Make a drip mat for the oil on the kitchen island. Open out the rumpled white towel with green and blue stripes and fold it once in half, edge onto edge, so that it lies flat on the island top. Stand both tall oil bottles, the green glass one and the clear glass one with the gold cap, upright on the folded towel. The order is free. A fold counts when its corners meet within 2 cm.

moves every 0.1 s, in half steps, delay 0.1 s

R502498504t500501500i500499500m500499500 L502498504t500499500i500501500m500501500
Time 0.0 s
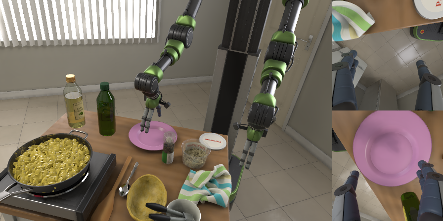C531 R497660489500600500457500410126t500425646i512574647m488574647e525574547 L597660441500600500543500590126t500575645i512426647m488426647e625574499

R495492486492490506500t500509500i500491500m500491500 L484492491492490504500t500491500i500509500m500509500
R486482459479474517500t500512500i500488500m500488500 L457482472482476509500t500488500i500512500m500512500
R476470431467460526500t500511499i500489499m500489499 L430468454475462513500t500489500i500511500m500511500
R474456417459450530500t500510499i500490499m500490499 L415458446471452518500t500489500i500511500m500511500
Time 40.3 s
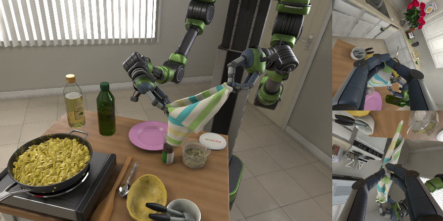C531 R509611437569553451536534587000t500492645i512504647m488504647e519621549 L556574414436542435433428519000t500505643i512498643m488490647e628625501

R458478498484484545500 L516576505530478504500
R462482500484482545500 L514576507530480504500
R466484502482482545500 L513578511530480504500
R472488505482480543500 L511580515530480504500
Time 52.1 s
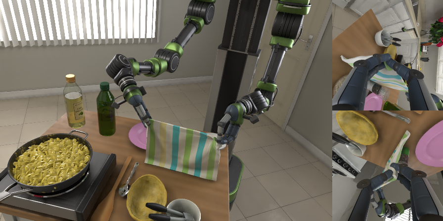C531 R494628435549584478485534593000t500507639i512515647m488516648e510600537 L558629418448556435442421478000t500505643i512497643m488490647e637643529

R490528458481500523500 L490530464506500498500
R494532466473500529500 L490534468508500498500
R494538470470500536500 L492540468508500498500
R497544472468500536500 L492544468510500495500
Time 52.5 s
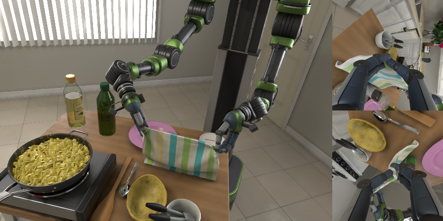C531 R492632428542586471481539590000t500506639i512515647m488516648e510596534 L556633412449558436442422476000t500505643i512497643m488490647e635640525

R494552468468500536500 L492552462510500495500
R494560464470500536500 L490560458510500495500
R492568460472500533500 L488566455510500495500
R492570458472500533500 L488570455510500497500t500491496i500503499m500512495
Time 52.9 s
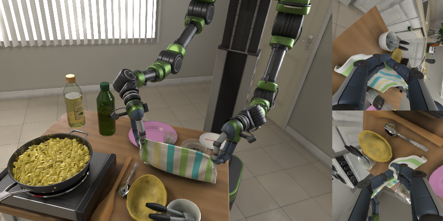C531 R491640422526586457473549583000t500506639i512515647m488516647e514604536 L554641407450562440440425472000t500505643i512497643m488490647e633638520

R492574458472500531500 L488570453510500497500t500493497i500502499m500511495
R492570460473500529500 L490566456508500498500t500490495i500504498m500514494
R495550472481500523500 L492546468t500488494i500506497m500516493
L497526484t500485492i500508496m500518492
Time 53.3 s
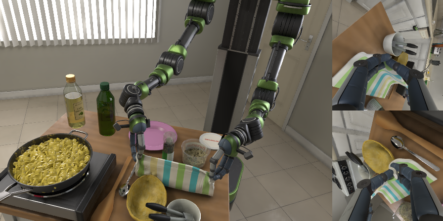C531 R489651415512582444464556575000t500506639i512515647m488516647e516604535 L552652399451566443439427469000t500505643i512498643m488490647e630634514

Lt500483490i500510495m500520490
Lt500488494i500506498m500516493
R500496506 Lt500493497i500501500m500511495
hold
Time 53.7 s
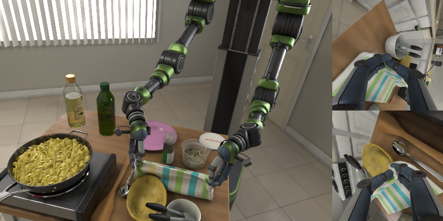C531 R488655412507580441460557572000t500507639i512515647m488516647e516602534 L552656397451567444438428468000t500504642i512499643m488490647e629633511

Li500502499m500512495
hold
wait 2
R504494508 L502496502
hold
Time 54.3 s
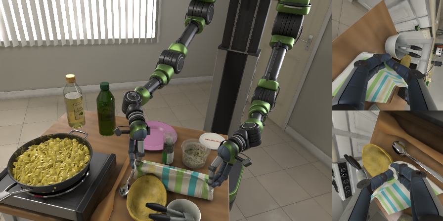C531 R488655412507580441460557572000t500506639i512515647m488516647e516601534 L552656397451567444438428468000t500505643i512498644m488490647e629633511

R504494508
hold
L500496502
hold
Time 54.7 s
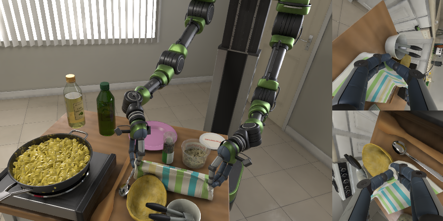C531 R488654413507580441460557572000t500507639i512515647m488516647e517603534 L552656397451567444438428468000t500505643i512498644m488490647e629632511

hold
R505518516500498500500 L505520516
R507540528502496498500 L510540532
R510556542506496494500 L514556547
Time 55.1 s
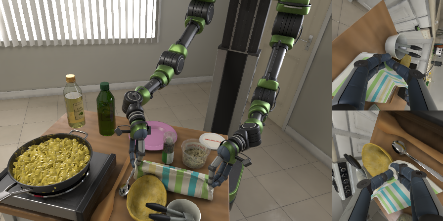C531 R488655413507580441460557572000t500507639i512515647m488516647e517603535 L552657397451567444438428468000t500505643i512498644m488490647e629633511

R511556550509494490500 L515554555
R513550557513494485500 L517548561
R513542559517492481500 L517540565
R513534559517490481500 L517532563
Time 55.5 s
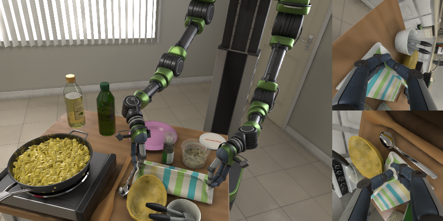C531 R490664420513583445461555574000t500507639i512515647m488516647e516607537 L554665405451567444438428468000t500505643i512498644m488490647e632637518

R513528557515488481500 L517526561
R515522555511488485500 L515520555
R515518551509488488500 L515516551
R513516551507488490500 L513514549
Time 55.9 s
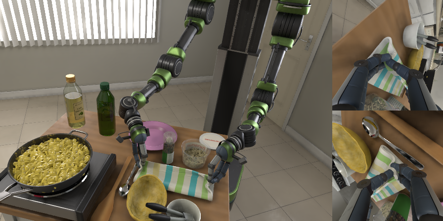C531 R492669428524585453462553576000t500507639i512515647m488516647e515609540 L556670414452567443438428468000t500505643i512498644m488490647e636641527

R512512547505488490500 L512514547
R510508536504490492500 L510508536
hold
L504500508
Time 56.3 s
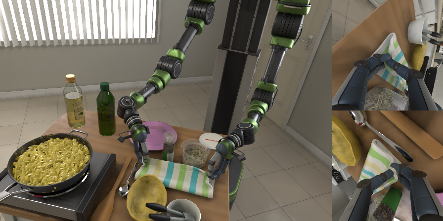C531 R494672435531585457460553575000t500507639i512515647m488516647e514613544 L558672421451567444438428468000t500505643i512498644m488490647e638644533

hold
hold
hold
hold
hold
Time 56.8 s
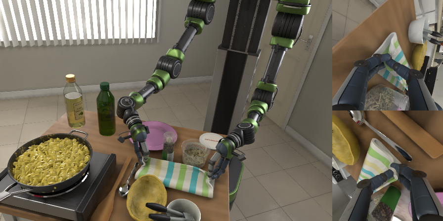C531 R494672435532585457460553575000t500507639i512515647m488516647e514612544 L558672421451567444438428468000t500505643i512498644m488490647e639644534

hold
R502498502
hold
R502498502
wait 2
R502494504t500494501i500498499m500496499 L502494502t500493497
R502492504t500464506i500507499m500505499 L502492502t500499499i500497501m500506497
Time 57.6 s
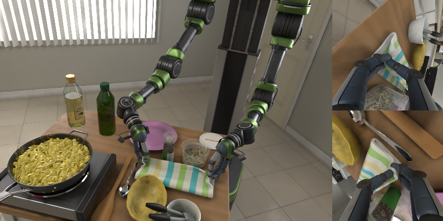C531 R494672435532585457460553575000t500507639i512515647m488516647e514612543 L558672421451567444438428468000t500505643i512498644m488490647e639644534

R502490504t500461506i500510499m500508499 L502490502t500510502i500488503m500496499
R500488504t500467504 L502488504502500500500t500517503i500482503m500488500
R491484512500500504500t500494501i500504500m500504500 L513486511504500496500t500517502i500484502m500487500
R481482523498502508500t500506500i500500501m500501500 L523482519508500492500
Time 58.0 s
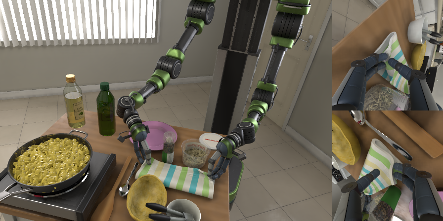C531 R494671435532585457460553575034t500470645i512522646m488521646e514613544 L558671421452567444438428468009t500513645i512488646m488487646e639644534

R472476533499502512500i500499500 L537476526513500487500t500504500m500496500
R468466540501504516500t500505500i500499500 L542464530519500485500i500498500m500499500
R474438533503504524500 L537436526527500479500
R481410525508506532500 L529408519533500472500
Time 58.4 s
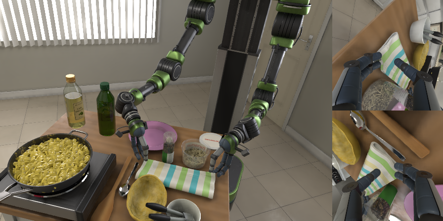C531 R490668439527586457458551575030t500476645i512522647m488522646e515618548 L562668424455572448434433464028t500523645i512479647m488478647e641645536

R491386516512506537500 L521384511536498468500
R495380510512508537500 L520382507538496468500
R498408508509506528500 L514408505529496474500
R500444506
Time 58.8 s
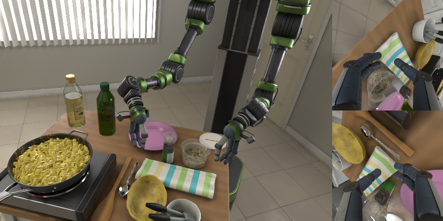C531 R487654442510591460452539578028t500477646i512522647m488522646e518622551 L566654427467586462426451455028t500523645i512478647m488478647e637642528

R500476504
R502490502 L502490504
hold
hold
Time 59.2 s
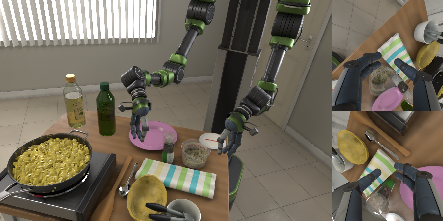C531 R486647443503593462451534580028t500477646i512522647m488522646e520622550 L567647427473591468423460450028t500523645i512478647m488478647e634640523

hold
hold
L500500500
R502500500 L500502500
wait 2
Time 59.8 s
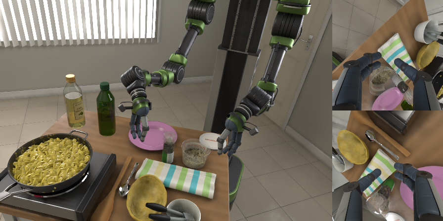C531 R487647442503593462451534580028t500477646i512522647m488522646e520622550 L567647427473591468423460450028t500523645i512478647m488478647e634640523

hold
hold
R489460517t500491500i500508500m500508500 L516488495
R476420531t500483500i500517500m500517500 L532478490
R464384544m500515500 L545470484
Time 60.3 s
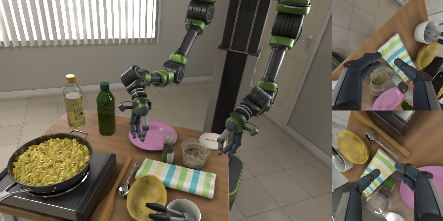C531 R486645443504593463451534580037t500472646i512526647m488526647e519622550 L568647427473591468423460450028t500523645i512478647m488478647e634640523

R461372550 L549466483
R457370554 L551466481
R453372556 L551464481
R445382565502502500500 L551466481
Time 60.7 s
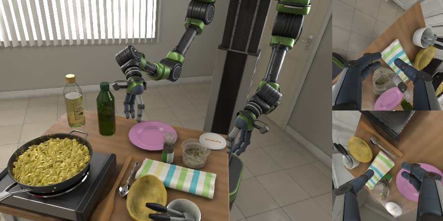C531 R480626450503592462451535580061t500460646i512539646m488538646e515619550 L575642424473591468423460450028t500523645i512478647m488478647e635639521

R442396571504506500500 L553466481
R440416573512516497500 L551466481
R440434573518526495500 L553466481
R438452573524534495500 L551466481
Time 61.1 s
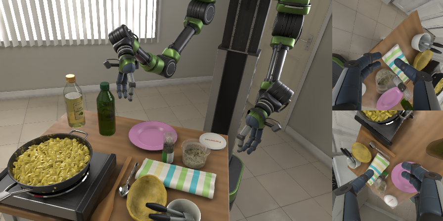C531 R471611460502594465455532583062t500460646i512539646m488539646e507614550 L583637421473591468423460450028t500523645i512478647m488478647e637638518

R436464575528540495500 L553466481
R432476580528542495500 L553466481
R430484582528542495500 L553466481
R426488586528542495500 L553466481
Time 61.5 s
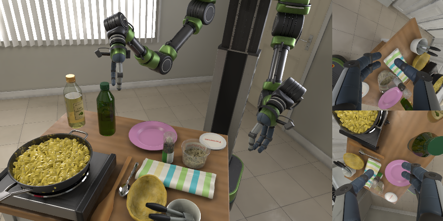C531 R460605472499597478474521594062t500460646i512539646m488539646e502610550 L591632418473591468423460450028t500523645i512478647m488478647e640637514

R426490586528542495500 L551464481
R424490586530542494500 L551466481
R430492582528540495500 L549468483
R449494561520530497500 L537476488
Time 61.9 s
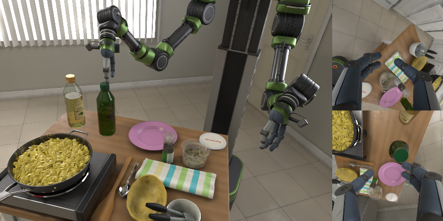C531 R449604485499600493496507600062t500460646i512539646m488539646e497607552 L598627415473591468423460450028t500523645i512478647m488478647e642635510

R472496537
hold
R498498508502502500500
hold
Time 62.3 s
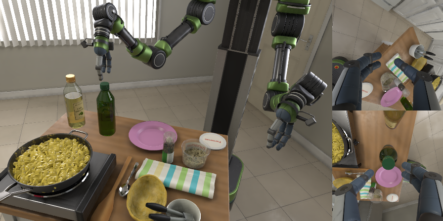C531 R443604491500600499506501600062t500460646i512539646m488539646e494604553 L602625413473591468423460450028t500523645i512478647m488478647e644633508

hold
R500526504
R500554506
R500576508
R500580506
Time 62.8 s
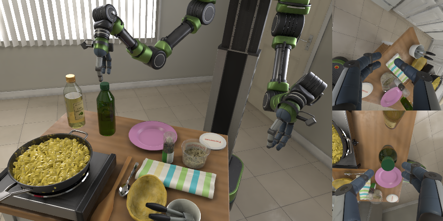C531 R443607492500600500506500600062t500460646i512539646m488539646e494606554 L602625413473591468423460450028t500523645i512478647m488478647e644633508

R500576504
R502570502
R502552502
hold
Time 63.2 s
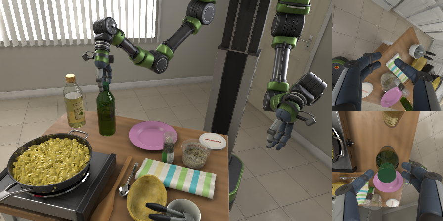C531 R443619492500600500506500600062t500460646i512539646m488539646e497612557 L602625413473591468423460450028t500523645i512478647m488478647e644633508

hold
hold
hold
hold
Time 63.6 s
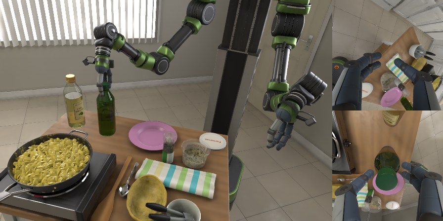C531 R443623492500600500506500600062t500460646i512539646m488539646e499614558 L602625413473591468423460450028t500523645i512478647m488478647e644633508

Rt500505500i500495500m500495500
hold
Rt500505500i500495500m500495500
Rt500505500i500495500m500495500
Rt500505500i500495500m500495500
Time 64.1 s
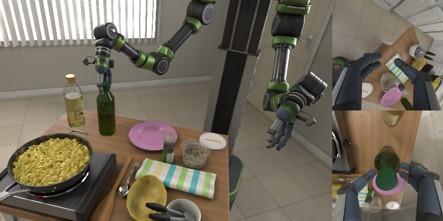C531 R443623492500600500506500600052t500465646i512534647m488534647e499614558 L602625413473591468423460450028t500523645i512478647m488478647e644633508

Rt500505500i500495500m500495500
Rt500505500i500495500m500495500
Rt500505500i500495500m500495500
Rt500505500i500495500m500495500
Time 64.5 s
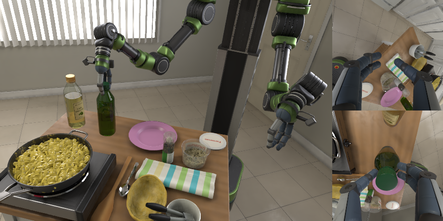C531 R443623492500600500506500600040t500471646i512528647m488528647e499614558 L602625413473591468423460450028t500523645i512478647m488478647e644633508

Rt500501500i500495500m500495500
Ri500495500m500495500
Ri500495500m500495500 L502498502
Ri500495500m500495500
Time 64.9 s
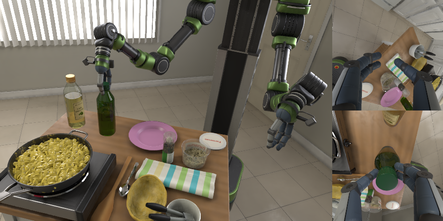C531 R443623492500600500506500600033t500472646i512522647m488522647e499614558 L602625413473591468423460450028t500523645i512478647m488478647e644633508

Ri500495500m500500499
Ri500495500m500501500
Ri500495500
Rt500512497i500493498m500492498
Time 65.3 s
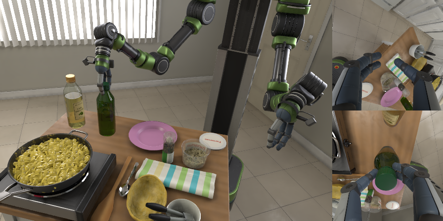C531 R443623492500600500506500600032t500472646i512518647m488522647e499614558 L602625413473591468423460450028t500523645i512478647m488478647e644633508

Rt500520493i500487494m500485495
Rt500515495i500490496m500490497
Rt500516495i500487495m500489497
Rt500518494i500485494m500486495
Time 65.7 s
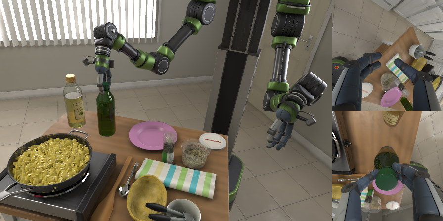C531 R443623492500600500506500600028t500474645i512518647m488520646e499614558 L602625413473591468423460450028t500523645i512478647m488478647e644633508

Rt500520493i500483494m500485495
Rt500523491i500482492m500483493
Rt500525490i500479491m500481492
Rt500527489i500478490m500478491
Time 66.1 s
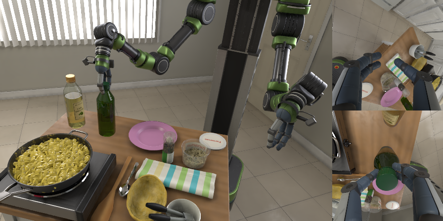C531 R443623492500600500506500600027t500475645i512518646m488520646e499614558 L602625413473591468423460450028t500523645i512478647m488478647e644633508

R502480502
R502442502
R504406498t500524491i500480492m500480492
R507374490t500524490m500479491
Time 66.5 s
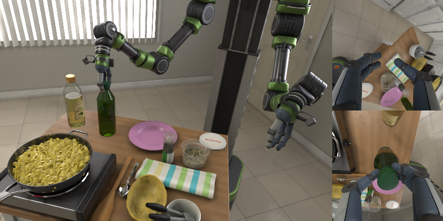C531 R443620492501600500506499600025t500476644i512517646m488520646e498613558 L602625413473591468423460450028t500523645i512478647m488478647e644633508

R524372467498496500500t500525489i500480491m500477490
R543394436498488500500
R561426403500480500500
R572458380500476500500
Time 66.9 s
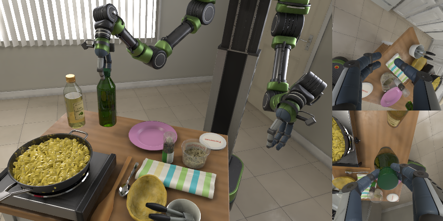C531 R446603487500600500503500600023t500477644i512515645m488520646e495604552 L602625413473591468423460450028t500523645i512478647m488478647e644633508

R579476370498474500500
R581484368498474500500
R581486370498474500500
R581486370498474500500
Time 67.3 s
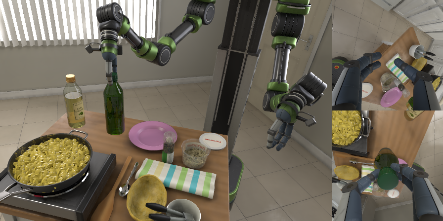C531 R457600466500600500490500599023t500477644i512514645m488520646e499595541 L602625413473591468423460450028t500523645i512478647m488478647e644633508

R583488370498474500500
R586490371498474500500
R594490377498474500500
R602492387496474500500t500523491i500483493m500476490
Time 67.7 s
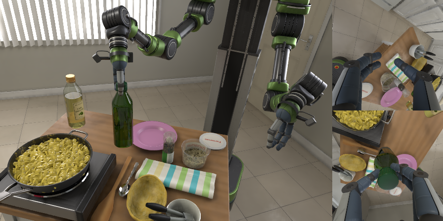C531 R469600446500600501476499597023t500477644i512514645m488520646e505583531 L602625413473591468423460450028t500523645i512478647m488478647e644633508

R613494402496474500500
R620496420496476500500
R625498438498478500500
R630500453498480500500
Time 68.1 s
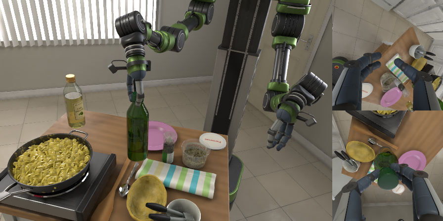C531 R486600430500600500463500593023t500477644i512514645m488520647e513571523 L602625413473591468423460450028t500523645i512478647m488478647e644633508

R632500463498482498500
R637502469498482498500m500475489
R637504471500482498500
R637502471500482500500
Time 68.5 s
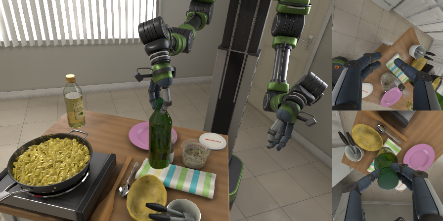C531 R506602423500600500454500589023t500477644i512514645m488520647e523571519 L602625413473591468423460450028t500523645i512478647m488478647e644633508

R637506473500482498500
R635508475498480498500
R625518482498482498500
R606530491
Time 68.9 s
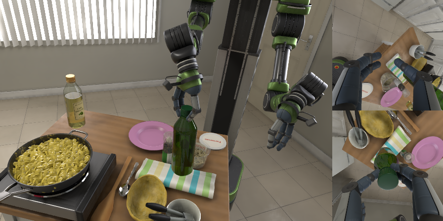C531 R527604418501600500445500584023t500477644i512514645m488520647e533570516 L602625413473591468423460450028t500523645i512478647m488478647e644633508

R580544502
R557556513
R539558518
R525552519
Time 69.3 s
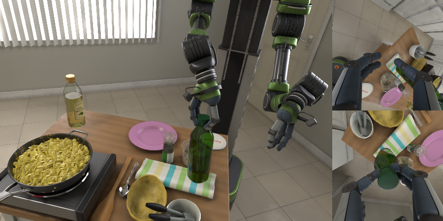C531 R540612417500600500442500582023t500477644i512514645m488520647e541575515 L602625413473591468423460450028t500523645i512478647m488478647e644633508

R515540515
R509530512
R504520508i500484493m500475488
hold
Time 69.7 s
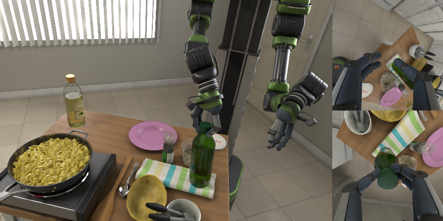C531 R542619418501600500442501582023t500477644i512514645m488520647e542583517 L602625413473591468423460450028t500523645i512478647m488478647e644633508

hold
R498498506
hold
hold
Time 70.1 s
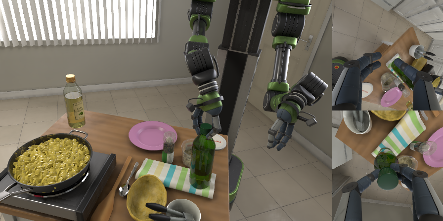C531 R543620419501600500442501582023t500477644i512514645m488520646e543584518 L602625413473591468423460450028t500523645i512478647m488478647e644633508

R502502506500498500500t500512496i500492497m500486495
R508502504t500500501i500500501m500499500
R512500503t500499500i500502500m500501500
R514498503t500498500i500503500m500503500
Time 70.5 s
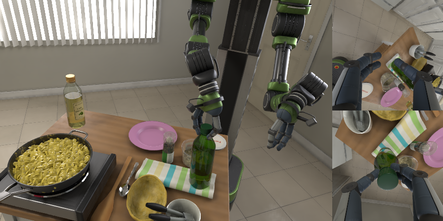C531 R543621419500600500442501581026t500475645i512515646m488521647e543584518 L602625413473591468423460450028t500523645i512478647m488478647e644633508

R512500503t500497499i500504499m500503499
R512494503t500492500i500513500m500509499
R510468503t500483501i500521501m500516500
R506438504t500487501
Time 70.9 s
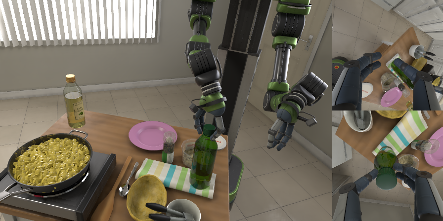C531 R545620418500600500442500581039t500469644i512524646m488527646e544584517 L602625413473591468423460450028t500523645i512478647m488478647e644633508

R502406504t500494500
R493392510500502500500i500505500
R461404528500506500500
R424432550500510500500
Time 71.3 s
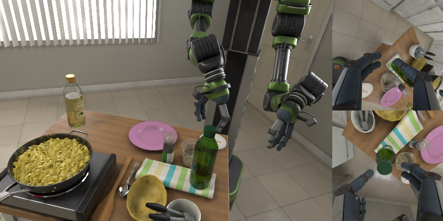C531 R545607418500600500442501581061t500460645i512538646m488538647e544579516 L602625413473591468423460450028t500523645i512478647m488478647e644633508

R391464568500512500500
R374484579500514500500t500500501
R366494583502514500500
R366498583502516500500
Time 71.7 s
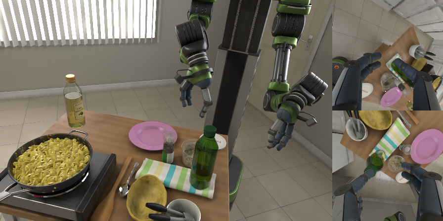C531 R530601428500600499447501585062t500460645i512539646m488539647e537584518 L602625413473591468423460450028t500523645i512478647m488478647e644633508

R368500583502516500500
R368500583500516500500
R368500585500514500500
R366500585500514500500
